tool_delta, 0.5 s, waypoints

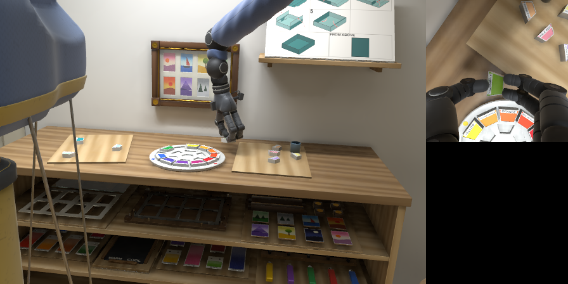R 76 415 1440, 21 98 4, 43 -6 -90, 24, tips 0 -26 159, 15 20 160, -15 21 160. Base. Camera 1263, 1 29 96, 100 -3 0

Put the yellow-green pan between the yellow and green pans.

R360447470499499505485t500507496i500495498m500495498 B500500500
